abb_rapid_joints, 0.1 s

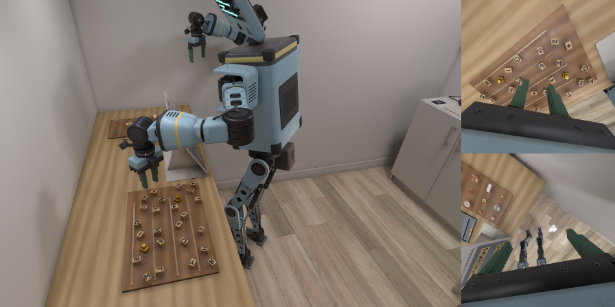R joints 108 34 -72 90 -84 111 -121, 480 -185 358, 0 0 -100, 0 -100 0, 110. L joints 96 128 -92 109 -90 84 -25, 110 663 181, -1 1 -100, -10 -100 -1, 36. Torso joints 504. Base. Camera -521 1237 849, 39 -73 -56, -87 -49 2
T_ROB_R: MoveAbsJ [107.8,33.6,-72.2,90.2,-83.9,111.3,-121.4], vmax, fine, tool0;
T_ROB_R: g_MoveTo 110.0;
T_ROB_L: MoveAbsJ [96.4,128.4,-91.7,109.1,-89.7,84.5,-24.9], vmax, fine, tool0;
T_ROB_L: g_MoveTo 36.4;
Set_torso [503.8];
Set_base [0.0,0.0,0.0];

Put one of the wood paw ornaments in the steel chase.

T_ROB_R: MoveAbsJ [108.1,33.7,-72.1,90.4,-83.8,111.5,-121.2], vmax, fine, tool0;
T_ROB_L: MoveAbsJ [97.7,124.1,-99.3,106.3,-91.6,78.0,-44.4], vmax, fine, tool0;
Set_torso [502.5];
Set_base [-0.1,0.0,0.0];
